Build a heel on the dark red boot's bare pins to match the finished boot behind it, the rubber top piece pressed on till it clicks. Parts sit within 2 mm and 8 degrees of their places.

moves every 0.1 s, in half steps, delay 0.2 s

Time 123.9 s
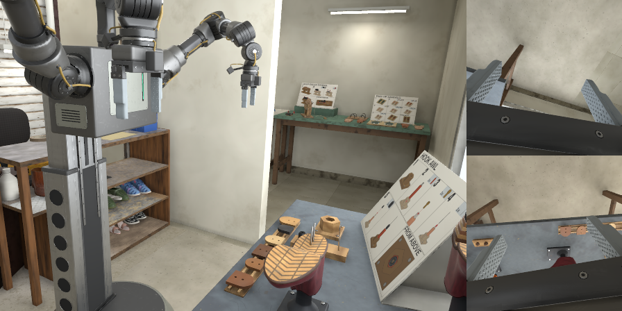C514 R455522425500600500531500595110e392445420 L517535613500600500531500595110e478452660

hold
B501500504
B503500513
B506500527
R504500502 L502502503 B509500541
B512501553
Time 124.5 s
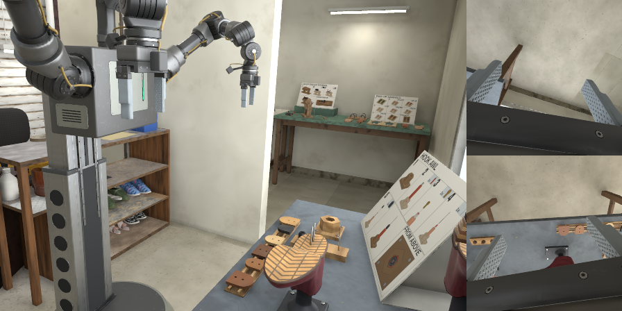C514 R458522426500600500529500596110e395445420 L516535616500600500529500596110e477452661

R505500504 L501502506 B514501562
B515501568
R501498502 B516501575
B517501577
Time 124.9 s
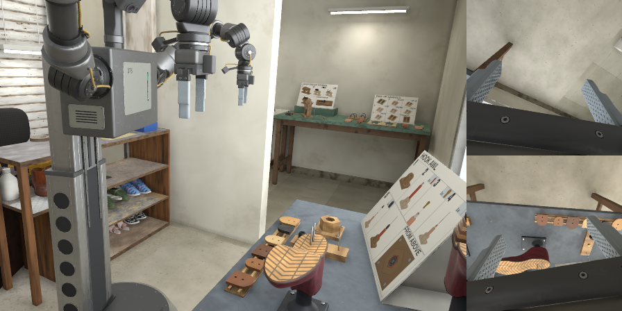C514 R484522439500600500513500599110e419445422 L510535636500600500513500599110e466452673

B517501578
R500500502 B517501575
B516501570
B514501561
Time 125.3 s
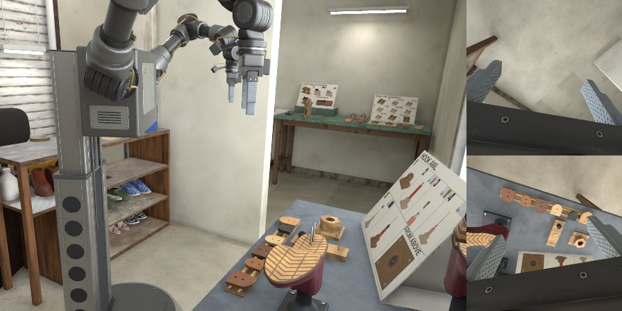C514 R514522463500600500491500600110e454444432 L496535661500600500491500600110e445452687

B511501552
B509501540
R496500496 L498498496 B506500527
B503500514
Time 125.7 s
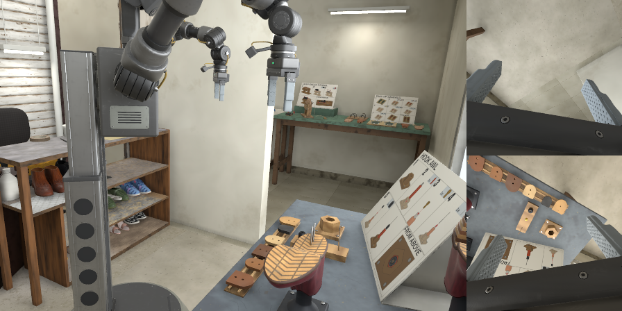C514 R534522487500600500474500596110e482444447 L482536678500600500474500597110e425452695

R498500494 L502498496
L502498496
hold
hold
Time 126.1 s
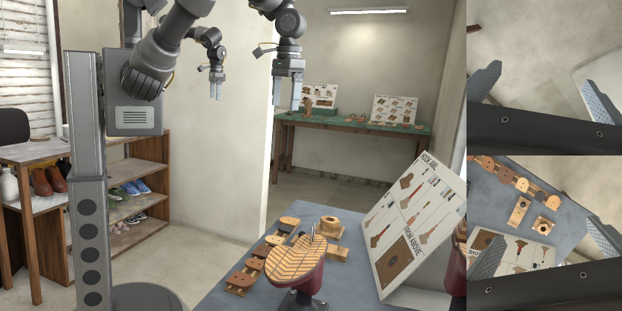C514 R537522491500600500470500595110e489445451 L478535681500600500470500595110e419452697

hold
hold
hold
hold
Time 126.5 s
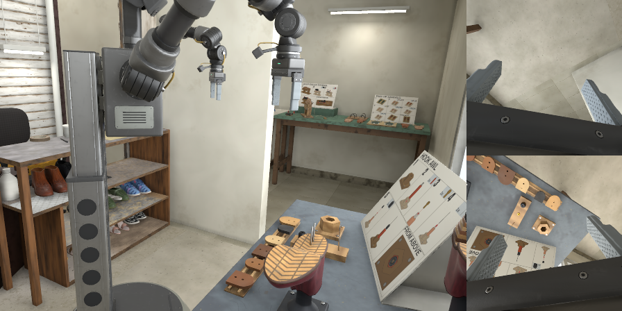C514 R537522491500600500470500595110e489445451 L479535681500600500470500595110e420452697

hold
R500508500e500508500 L500508500e500508500
R500522500e500522500 L500522500e500522500
R500536500e500538500 L500538500e500538500
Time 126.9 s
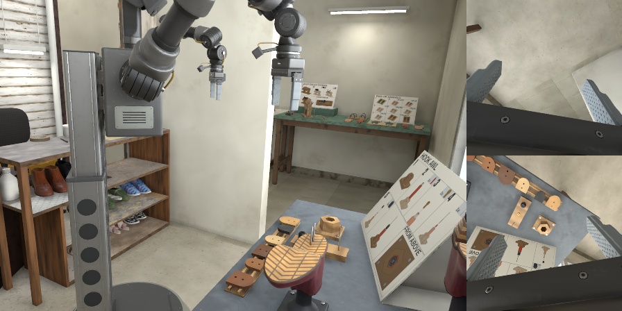C514 R537522491500600500470500595110e489445451 L479535681500600500470500595110e420452697

R500548500e500546500 L500548500e500546500
R500558500e504552498 L500556500e502552502
R500556500e504550498 L500556500e502550502
R500550500e502548498 L500550500e502548502
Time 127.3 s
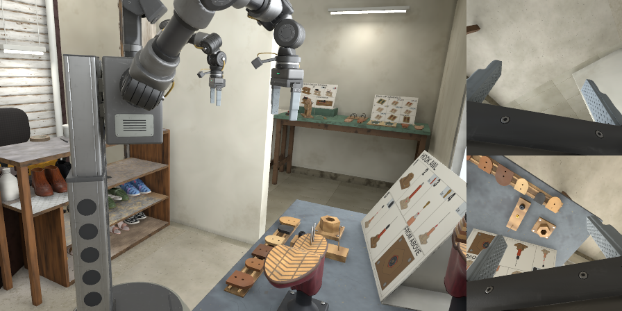C514 R537530491500600500470500595110e489451451 L479544681500600500470500596110e420458697

R500544500e500546500 L500544500e500546500
R500544500e500546500 L500544500e500546500
R500544500e500546500 L500544500e500544500
R500544500e500544500 L500544500e500544500
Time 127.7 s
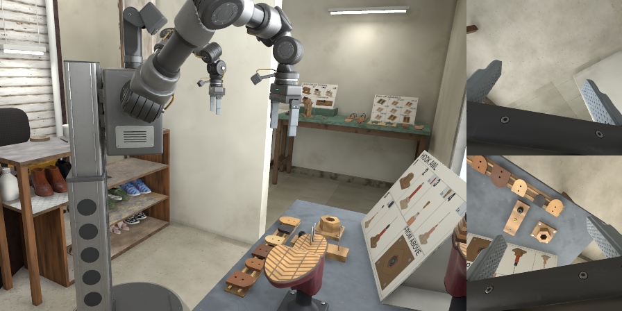C514 R537540491500600500470500595110e490461451 L479554681500600500470500595110e420468697

R500544500e500544500 L500542500e500544500
R500544500e500544500 L500544500e500544500
R498542500e498544500 L500544500e500544500
R498544500e498544500 L500544500e500544500
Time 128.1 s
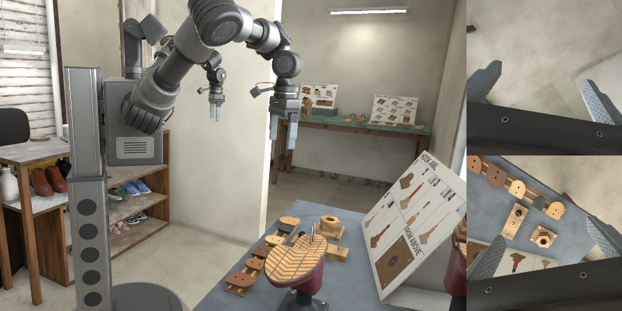C514 R537549491500600500470500595110e490470451 L479562681500600500470500595110e420477697

R500542500e498544500 L500542500e498544500
R500536500e498542504 L498534500e496540498
R500522500e496530504 L500522500e496528496
L500508500
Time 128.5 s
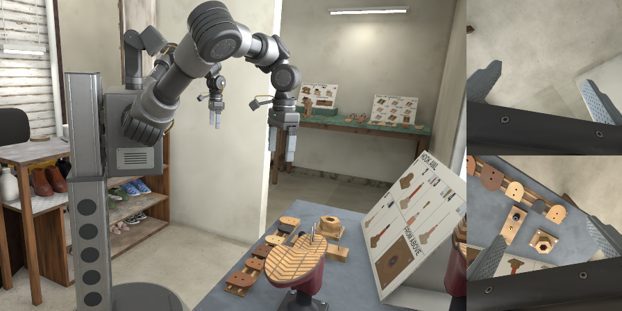C514 R537558491500600500470500595110e489478451 L479571681500600500470500595110e420486697

hold
hold
hold
hold
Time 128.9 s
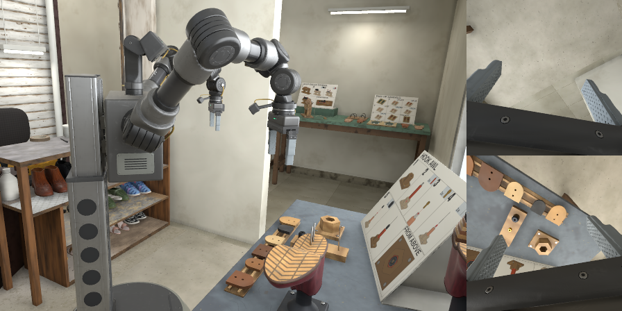C514 R537559491500600500470500595110e489482451 L479573681500600500470500595110e420489696

R483502481500482500480e477490487
R464504462500460500500e457490470
R456504454500438500500
R464506458500428500500
R474508463500422500500
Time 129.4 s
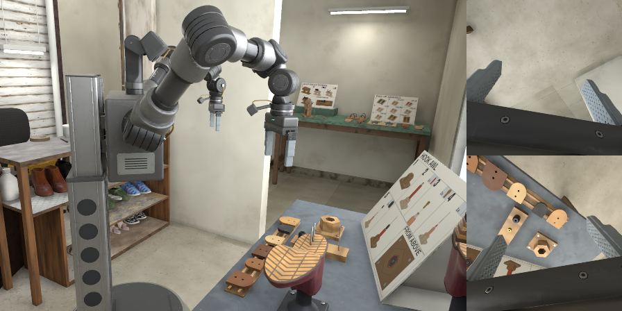C514 R534560488500600500459500591103e485481448 L479573681500600500470500595110e420489697

R479510465500420500500
R482510463498418500500
R480512461498418500500e469492485
R482514461500418500500e469492487
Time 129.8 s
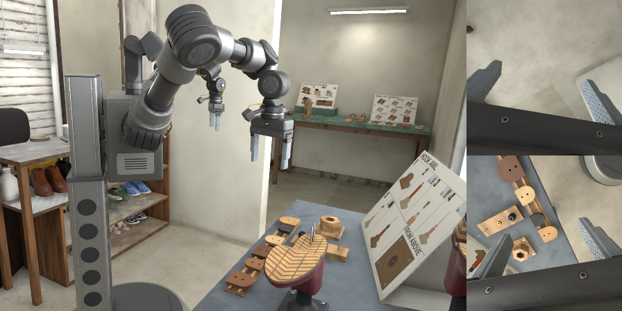C514 R528561480500600500419500559090e478482441 L479573681500600500470500595110e420489697

R484514461500418500500e473502483
R488518461500420500500
R492518462498420500500
R494520462498420500500
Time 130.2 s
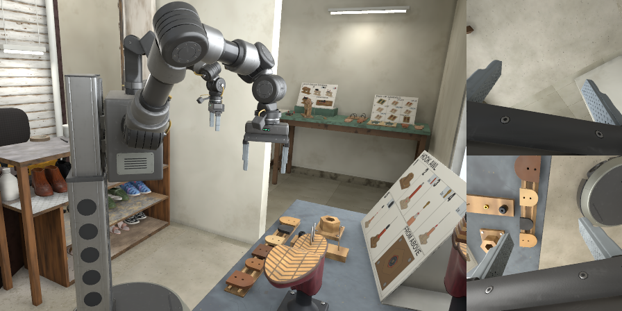C514 R524564473500600501400500506090e472482438 L478573681500600500470500595110e420489697

R494522464498418500500
R498526464500418500500
R502530462500420500500
R508542454500428500500
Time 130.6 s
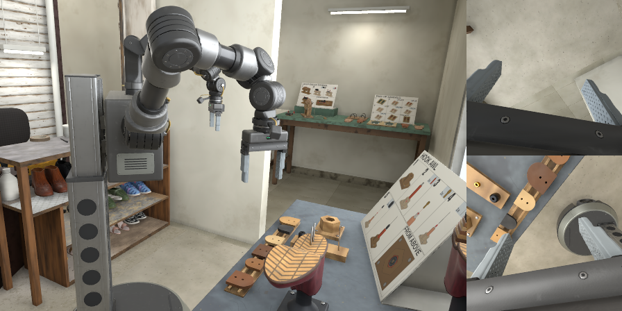C514 R522568465500600500412500452090e469485433 L479573681500600500470500595110e420489697

R512556450500440500500
R518562457500464500500
R519556469
R515534485
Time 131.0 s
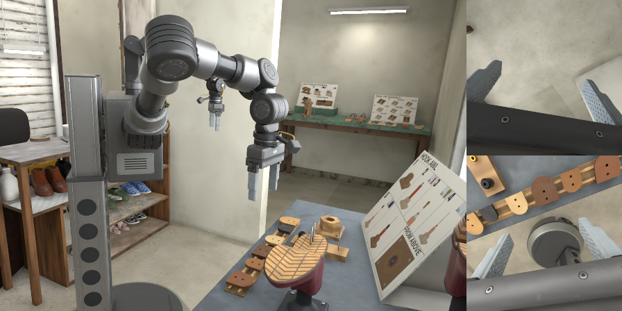C514 R523576457500600501446500416090e470490429 L479573681500600500470500595110e420489697

hold
hold
L498500500
hold
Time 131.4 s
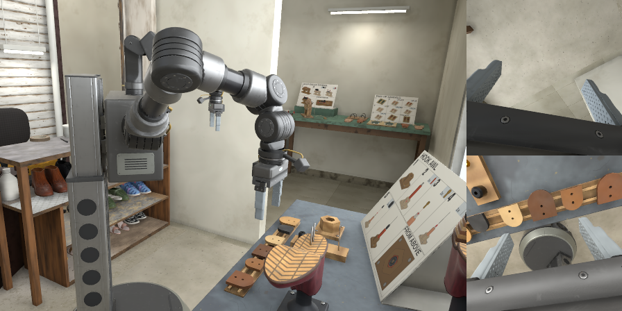C514 R526584452499600501451500413090e473495427 L479573681500600500470500595110e420489697

R498514502500498500475
R494536508
R491562512498496500500
R496582510500494500500
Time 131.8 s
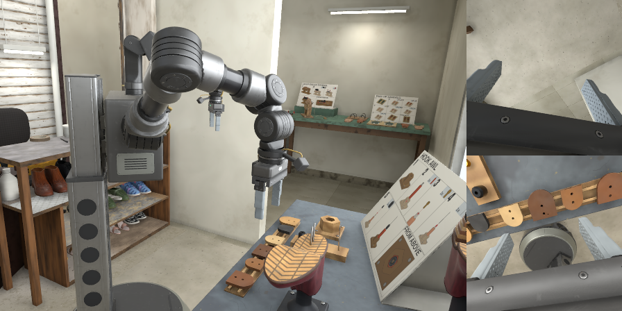C514 R526584453500600500451500413090e473495427 L479573681500600500470500595110e420489697

R502584504500494500500
R508570500
R508544498500498498500
R504522498
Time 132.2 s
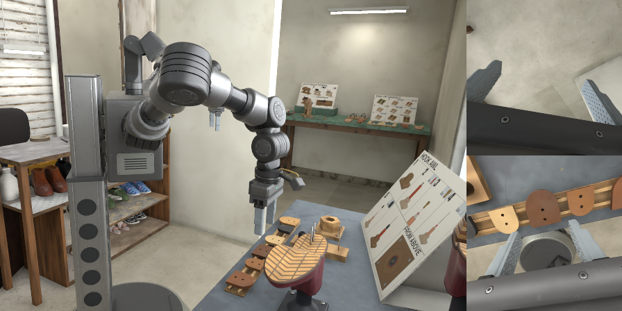C514 R525599454499600500454500411065e478503425 L479573681500600500470500595110e420489697

hold
hold
hold
R500520500
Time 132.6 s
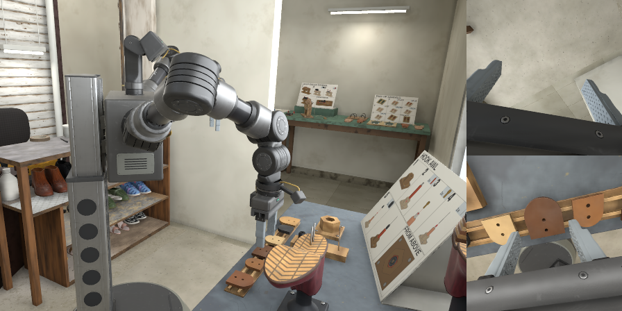C514 R526605454500600500455500411065e480506424 L479573681500600500470500595110e420489697

R500538500
R500546500
R500538500
R500522500
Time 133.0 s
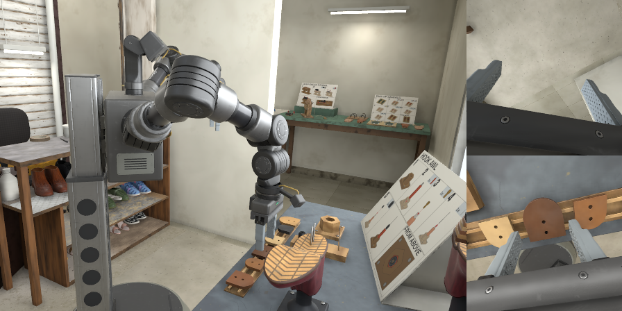C514 R526608454500600500455500411065e482508424 L478573681500600500470500595110e420489697

hold
hold
R500500500500500500481
hold
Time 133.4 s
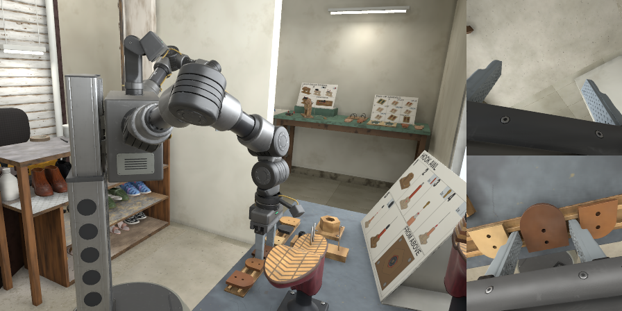C514 R526614454500600500455500411065e484511424 L479573681500600500470500595110e420489697

R500500500
hold
hold
hold
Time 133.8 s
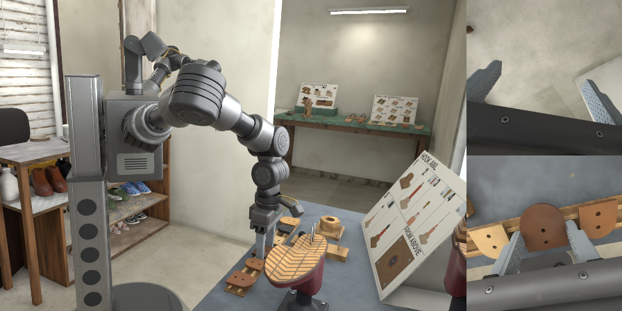C514 R526614454500600500455500411057e484511424 L479573681500600500470500595110e420489697

R500466498500498500500
R502432496500494500500
R504400490500476500500
R505386482498458502500
R509382472498436500500
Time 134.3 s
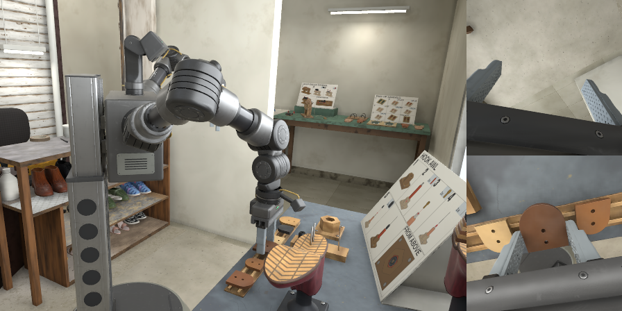C514 R527608454501600500457501410057e481508424 L479573681500600500470500595110e420489697

R512386462500424500500
R518394449500416502500
R523402437500416502500
R527414423500414500500
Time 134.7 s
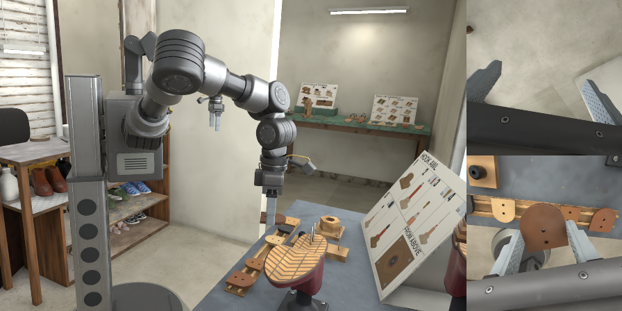C514 R528585449501600500494500400057e473494427 L479573681500600500470500595110e420489697

R532426411500414500500
R534446399498414500500
R539462392498416500500
R541482388498426500500
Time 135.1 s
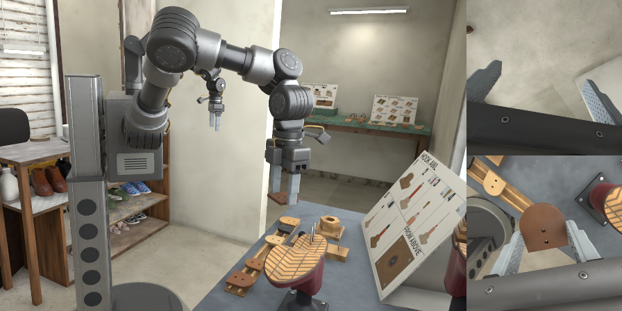C514 R533567434500600501550501413057e471484435 L479573681500600500470500595110e420489697

R539498392498442500500
R530516417498464498500
R518526445
R509524470
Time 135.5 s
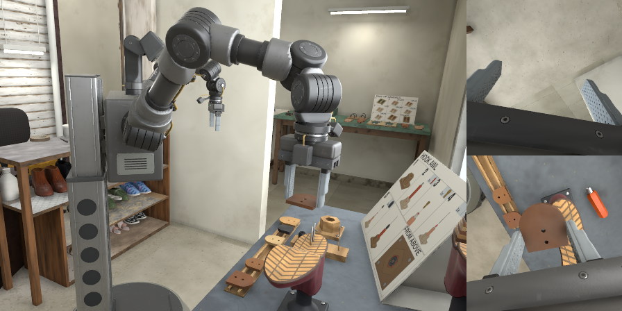C514 R541562413499600500585501448057e481483443 L479573681500600500470500595110e420489697

R503514484500498500500
R502506496
hold
hold
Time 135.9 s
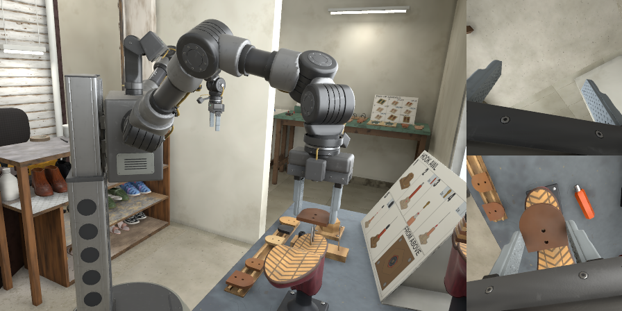C514 R543566405500600500589500454057e486488442 L479573681500600500470500595110e420489697

hold
hold
R500500504
R502502508
R504504510
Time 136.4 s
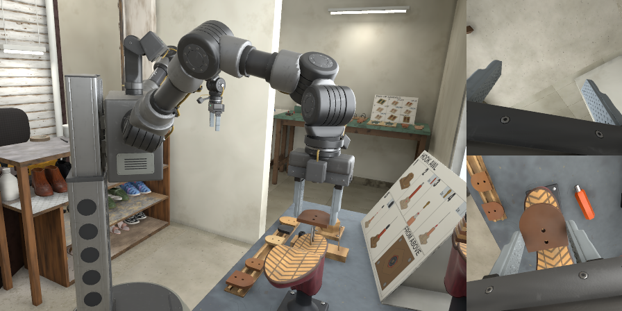C514 R544566405500600500589500455057e486488442 L479573681500600500470500595110e420489697

R502508506
R500512502
R500512500
R500512500
